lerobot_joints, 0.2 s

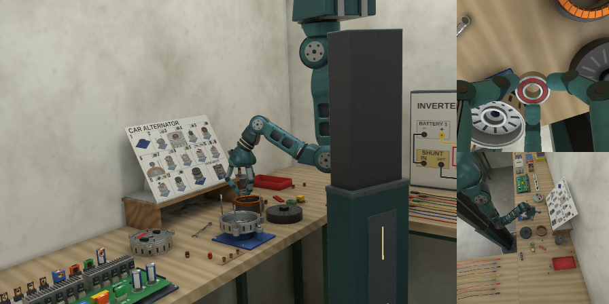R joints -34 -10 132 14 -84 160, 301 176 128, 1 -1 -100, -56 -83 1, 33, tips 0 -25 152, 22 13 151, -21 12 152. Torso joints 810. Base. Camera -1051 967 552, 86 -47 -18, -49 -87 -6
{"j1.pos": -33.6, "j2.pos": -10.1, "j3.pos": 131.7, "j4.pos": 13.7, "j5.pos": -84.1, "j6.pos": 160.3, "grip.pos": 23, "thumb_x.pos": 0.0, "thumb_y.pos": -25.4, "thumb_z.pos": 151.6, "index_x.pos": 22.0, "index_y.pos": 12.7, "index_z.pos": 151.5, "middle_x.pos": -21.1, "middle_y.pos": 12.2, "middle_z.pos": 151.8, "t1.pos": 810.1, "forward.pos": 0.0, "left.pos": 0.0, "turn_left.pos": 0.0}

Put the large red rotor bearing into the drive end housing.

{"j1.pos": -45.4, "j2.pos": -10.6, "j3.pos": 131.8, "j4.pos": 13.1, "j5.pos": -83.3, "j6.pos": 162.7, "grip.pos": 13, "thumb_x.pos": 0.0, "thumb_y.pos": -4.7, "thumb_z.pos": 141.8, "index_x.pos": -3.5, "index_y.pos": -2.0, "index_z.pos": 136.7, "middle_x.pos": 3.9, "middle_y.pos": -2.8, "middle_z.pos": 136.8, "t1.pos": 810.1, "forward.pos": 0.0, "left.pos": 0.0, "turn_left.pos": 0.0}
